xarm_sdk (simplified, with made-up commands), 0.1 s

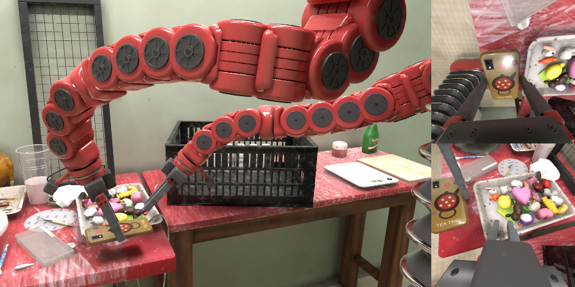R 507 438 63, 23 62 -75, 94 -33 3, 18. L 396 533 68, 0 -33 -94, 100 7 -2, 72. Camera -387 586 484, 90 -34 -27, -35 -94 1
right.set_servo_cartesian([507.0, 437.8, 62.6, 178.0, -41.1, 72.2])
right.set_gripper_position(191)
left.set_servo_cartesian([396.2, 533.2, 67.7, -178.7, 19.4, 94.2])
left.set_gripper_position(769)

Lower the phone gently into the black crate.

right.set_servo_cartesian([506.9, 438.2, 85.1, 178.0, -41.1, 72.2])
left.set_servo_cartesian([396.3, 533.5, 90.7, -178.7, 19.5, 94.2])
left.set_gripper_position(664)
